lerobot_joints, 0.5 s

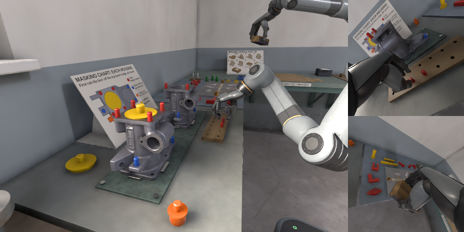R joints 30 105 -9 126 82 -79 62, 519 -360 379, 0 -1 -100, 94 -34 0, 42, tips 16 15 124, 26 73 125, 6 73 124, -15 73 121. L joints 11 20 -45 118 -17 -94 65, 500 90 67, 8 2 -100, -95 -31 -9, 21, tips 17 -28 123, 25 -65 124, 6 -65 125, -13 -40 67. Torso joints 651. Base. Camera 197 835 367, 57 -74 -36, -80 -61 -2
{"right_j1.pos": 30.3, "right_j2.pos": 105.4, "right_j3.pos": -8.9, "right_j4.pos": 125.6, "right_j5.pos": 82.4, "right_j6.pos": -79.4, "right_j7.pos": 62.0, "right_grip.pos": 44, "right_thumb_x.pos": 15.7, "right_thumb_y.pos": 14.5, "right_thumb_z.pos": 123.6, "right_index_x.pos": 25.9, "right_index_y.pos": 72.7, "right_index_z.pos": 124.5, "right_middle_x.pos": 5.6, "right_middle_y.pos": 73.1, "right_middle_z.pos": 123.9, "right_ring_x.pos": -14.9, "right_ring_y.pos": 72.9, "right_ring_z.pos": 120.5, "left_j1.pos": 11.2, "left_j2.pos": 19.6, "left_j3.pos": -44.6, "left_j4.pos": 117.7, "left_j5.pos": -16.8, "left_j6.pos": -94.0, "left_j7.pos": 65.4, "left_grip.pos": 22, "left_thumb_x.pos": 16.9, "left_thumb_y.pos": -28.1, "left_thumb_z.pos": 123.2, "left_index_x.pos": 25.2, "left_index_y.pos": -65.4, "left_index_z.pos": 124.4, "left_middle_x.pos": 5.6, "left_middle_y.pos": -65.1, "left_middle_z.pos": 124.6, "left_ring_x.pos": -13.1, "left_ring_y.pos": -40.2, "left_ring_z.pos": 66.7, "t1.pos": 651.4, "forward.pos": 0.0, "left.pos": 0.0, "turn_left.pos": 0.0}

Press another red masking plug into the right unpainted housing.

{"right_j1.pos": 30.3, "right_j2.pos": 105.5, "right_j3.pos": -8.9, "right_j4.pos": 125.6, "right_j5.pos": 82.5, "right_j6.pos": -79.4, "right_j7.pos": 62.0, "right_grip.pos": 28, "right_thumb_x.pos": 18.3, "right_thumb_y.pos": 49.5, "right_thumb_z.pos": 114.6, "right_index_x.pos": 22.9, "right_index_y.pos": 53.7, "right_index_z.pos": 119.5, "right_middle_x.pos": 7.6, "right_middle_y.pos": 64.0, "right_middle_z.pos": 120.9, "right_ring_x.pos": -12.9, "right_ring_y.pos": 67.5, "right_ring_z.pos": 119.4, "left_j1.pos": 9.4, "left_j2.pos": 20.3, "left_j3.pos": -45.2, "left_j4.pos": 115.3, "left_j5.pos": -17.8, "left_j6.pos": -90.1, "left_j7.pos": 66.9, "left_grip.pos": 12, "left_thumb_x.pos": 16.9, "left_thumb_y.pos": -32.1, "left_thumb_z.pos": 123.2, "left_index_x.pos": 25.1, "left_index_y.pos": -60.3, "left_index_z.pos": 124.4, "left_middle_x.pos": 5.6, "left_middle_y.pos": -58.4, "left_middle_z.pos": 124.7, "left_ring_x.pos": -13.2, "left_ring_y.pos": -40.4, "left_ring_z.pos": 65.9, "t1.pos": 651.5, "forward.pos": 0.0, "left.pos": 0.0, "turn_left.pos": 0.0}
